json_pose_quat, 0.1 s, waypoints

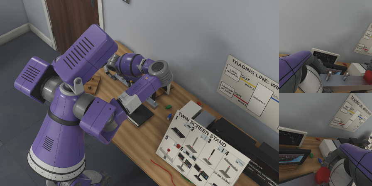R 429 -103 1016, 0 0 -100, 51 -86 0, 28, tips 10 26 124, 25 70 125, 6 69 124, -11 43 55. L 463 42 983, -16 -80 -58, -98 20 0, 28, tips 15 -26 124, 21 -68 125, 4 -69 125, -12 -63 121. Base. Camera -532 -695 2320, 55 32 -77, 54 -84 3
{"right": {"position": [0.429, -0.103, 1.016], "rotation": [0.000, 0.964, 0.265, 0.001], "gripper": 0.028, "thumb": [0.010, 0.026, 0.124], "index": [0.025, 0.070, 0.125], "middle": [0.006, 0.069, 0.124], "ring": [-0.011, 0.043, 0.055]}, "left": {"position": [0.463, 0.042, 0.983], "rotation": [0.356, 0.561, -0.688, 0.291], "gripper": 0.028, "thumb": [0.015, -0.026, 0.124], "index": [0.021, -0.068, 0.125], "middle": [0.004, -0.069, 0.125], "ring": [-0.012, -0.063, 0.121]}, "base": [0.000, 0.000, 0.000]}

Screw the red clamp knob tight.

{"right": {"position": [0.429, -0.104, 1.016], "rotation": [0.000, 0.965, 0.263, 0.001], "gripper": 0.032, "thumb": [0.010, 0.024, 0.124], "index": [0.025, 0.072, 0.125], "middle": [0.006, 0.071, 0.125], "ring": [-0.010, 0.042, 0.056]}, "left": {"position": [0.463, 0.041, 0.983], "rotation": [0.357, 0.561, -0.688, 0.291], "gripper": 0.013, "thumb": [0.016, -0.034, 0.123], "index": [0.021, -0.063, 0.124], "middle": [0.004, -0.065, 0.124], "ring": [-0.012, -0.063, 0.122]}}
